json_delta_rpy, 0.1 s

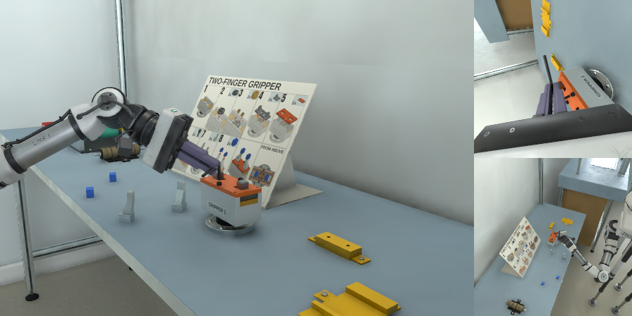R 674 80 934, 53 -73 -43, -28 32 -90, 4. Base. Camera 263 -594 1141, 55 80 -24, 82 -57 0

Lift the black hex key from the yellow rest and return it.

{"arm": {"position": {"x": -0.1, "y": 0.2, "z": -1.5}, "rotation": {"roll": 0.2, "pitch": 0.2, "yaw": 0.1}, "grip": 0.00}}
